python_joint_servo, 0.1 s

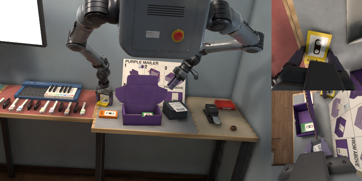R joints 46 58 -76 105 -52 -1 34, 391 -182 196, 0 53 -85, 100 1 0, 29. L joints 52 24 -95 54 -44 -15 87, 515 205 15, 12 -6 -99, -45 -89 0, 81. Torso joints 687. Base. Camera -1094 212 835, 90 -11 -41, -9 -99 8
right.servo_j([0.809, 1.007, -1.322, 1.830, -0.909, -0.024, 0.600])
right.gripper.move(0.029)
left.servo_j([0.913, 0.416, -1.661, 0.938, -0.772, -0.262, 1.523])
left.gripper.move(0.081)
torso.move(0.687)
base.move(0.000, 0.000, 0.000)

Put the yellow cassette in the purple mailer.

left.gripper.move(0.059)
